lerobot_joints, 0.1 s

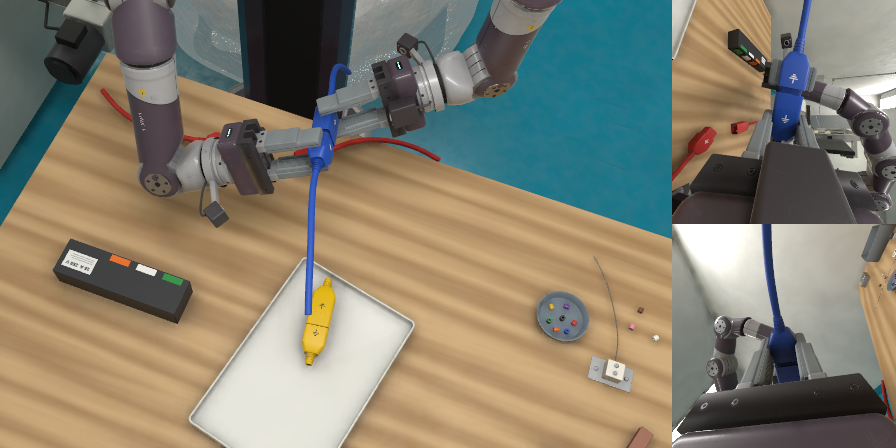R joints -16 82 21 55 -74 -106 -84, 457 140 240, -12 93 35, 24 36 -90, 33. L joints 32 53 19 114 -97 -74 63, 394 148 227, 38 -89 -25, -23 -36 91, 33. Torso joints 845. Camera 1017 211 1163, -44 -3 -90, -17 98 5
{"right_j1.pos": -15.9, "right_j2.pos": 81.8, "right_j3.pos": 21.4, "right_j4.pos": 54.6, "right_j5.pos": -74.4, "right_j6.pos": -105.5, "right_j7.pos": -84.0, "right_grip.pos": 35, "left_j1.pos": 32.3, "left_j2.pos": 53.2, "left_j3.pos": 19.5, "left_j4.pos": 113.8, "left_j5.pos": -97.5, "left_j6.pos": -74.3, "left_j7.pos": 62.9, "left_grip.pos": 35, "t1.pos": 845.5}

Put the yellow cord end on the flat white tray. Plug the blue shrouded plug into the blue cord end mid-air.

{"right_j1.pos": -16.1, "right_j2.pos": 81.5, "right_j3.pos": 21.8, "right_j4.pos": 54.9, "right_j5.pos": -75.2, "right_j6.pos": -105.7, "right_j7.pos": -85.1, "right_grip.pos": 1, "left_j1.pos": 31.4, "left_j2.pos": 53.1, "left_j3.pos": 18.9, "left_j4.pos": 113.4, "left_j5.pos": -95.8, "left_j6.pos": -74.6, "left_j7.pos": 64.7, "left_grip.pos": 25, "t1.pos": 845.6}
